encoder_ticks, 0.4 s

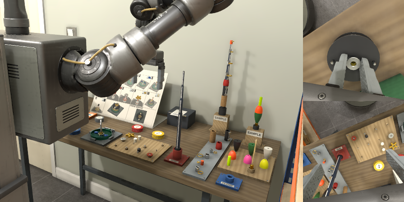R joints 142 43 -112 139 -71 36 -160, 356 -269 314, -1 0 -100, 26 97 0, 110. L joints 98 56 -122 101 -64 0 84, 475 440 28, 0 0 -100, 76 65 0, 23. Torso joints 703. Camera -527 -666 561, 88 37 -31, 40 -91 4
3667,2537,773,3630,1235,2457,223,110,3164,2690,656,3197,1322,2043,3004,23,703

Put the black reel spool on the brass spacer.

3667,2537,773,3630,1235,2457,224,110,3172,2693,658,3202,1313,2047,3007,0,704
